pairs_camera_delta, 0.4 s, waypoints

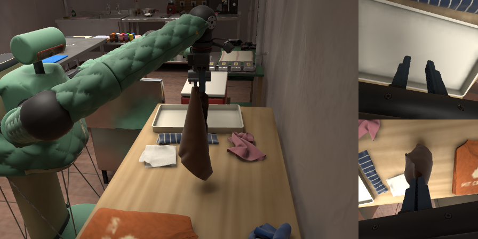R 76 -105 954, 4 89 45, -10 45 -89, 2. L 104 -130 1475, 4 90 44, -99 0 11, 28. Base. Camera 746, -4 -89 -46

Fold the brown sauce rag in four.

R: position x=+1 y=+0 z=-1 rotation rx=+0.2 ry=-0.6 rz=-0.1 grip=-2 | L: position x=+10 y=+22 z=-45 rotation rx=-11.4 ry=-1.1 rz=+3.2 | base forward=+0 left=+0 turn_left=+0.0
